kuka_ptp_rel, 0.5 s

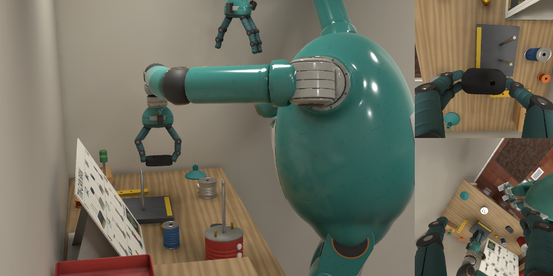R joints -19 135 57 110 -45 93 72, 312 -256 444, 1 0 -100, -91 42 -1, 126, tips 0 -75 146, 12 74 147, -12 74 147. L joints 93 18 -76 64 -93 91 87, 492 -23 151, -3 11 -99, 92 38 1, 71, tips 0 45 146, 12 -43 147, -12 -43 147. Torso joints 486. Base. Camera -171 1780 745, 26 -93 -27, -96 -27 -2

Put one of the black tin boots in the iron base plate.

R: PTP_REL {A1 0.02, A2 -0.06, A3 0.00, A4 0.03, A5 -0.01, A6 0.02, A7 0.00}
L: PTP_REL {A1 -1.19, A2 4.61, A3 0.16, A4 0.33, A5 0.13, A6 -0.53, A7 -4.48}
L: GRIP(56.5)
